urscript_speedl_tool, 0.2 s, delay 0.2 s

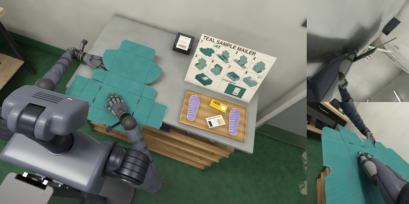R -115 1076 478, -12 97 23, -46 -26 85, 33, tips 56 104 74, 27 146 94, 4 158 96, -19 149 92, -40 123 85. L -195 930 752, 69 -63 -35, -64 -76 12, 30, tips 57 -103 74, 27 -144 97, 4 -153 102, -18 -145 97, -39 -122 86. Base. Camera 1856, 8 88 46, 100 -10 0

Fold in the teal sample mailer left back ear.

speedl(in_tool([-0.003, 0.002, 0.001, -0.03, -0.01, -0.02]), a=5) # right
rq_move(206) # right
set_thumb([0.000, 0.000, 0.000]) # right
set_index([0.000, 0.000, 0.000]) # right
set_middle([0.003, -0.008, 0.006]) # right
set_ring([0.004, -0.009, 0.009]) # right
set_little([0.000, 0.000, 0.000]) # right
speedl(in_tool([0.000, 0.000, 0.000, 0.00, 0.00, 0.00]), a=5) # left
rq_move(175) # left
set_thumb([0.001, 0.005, 0.005]) # left
set_index([0.000, 0.000, 0.000]) # left
set_middle([0.000, 0.000, 0.000]) # left
set_ring([0.000, 0.000, 0.000]) # left
set_little([0.000, 0.000, 0.000]) # left
set_base([0.000, 0.000, 0.00])
